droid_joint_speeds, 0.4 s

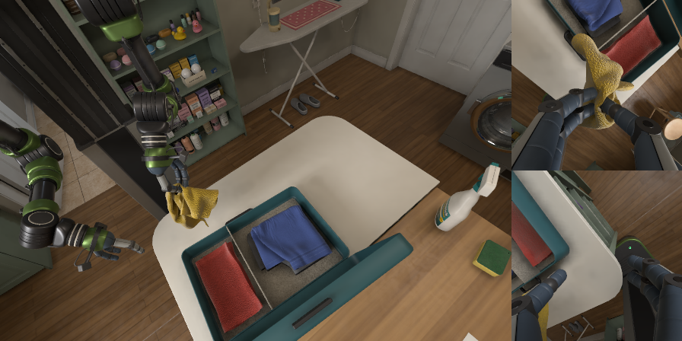R joints 5 -26 125 45 -71 118, 370 -151 183, 15 17 -97, -59 -78 -22, 79, tips 0 -49 146, 12 48 147, -12 48 147. L joints -16 -16 145 20 -84 147, 383 99 322, 20 0 -98, 61 -78 13, 0, tips 0 10 146, 12 -8 148, -12 -6 147. Torso joints 838. Base. Camera 870 102 895, -53 27 -81, 61 78 -13

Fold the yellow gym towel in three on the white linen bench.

[0.01, 0.00, 0.00, 0.00, 0.00, 0.00, 0.37, 0.000, 0.000, 0.000, 0.000, 0.000, 0.000, 0.000, 0.000, 0.000, -0.01, 0.00, 0.00, -0.01, 0.00, 0.00, 1.00, 0.000, 0.000, 0.000, 0.000, 0.000, 0.000, 0.000, 0.000, 0.000, 0.000, 0.000, 0.130, -0.002]
